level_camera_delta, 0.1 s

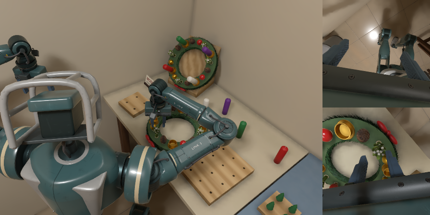R 3 799 741, 1 100 -1, -100 1 0, 39. L -488 632 756, 0 100 0, 98 0 -19, 110. Base. Camera 1716, 1 68 73, 100 -2 0

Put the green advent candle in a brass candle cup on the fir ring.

R534474502500500500500 L500500500
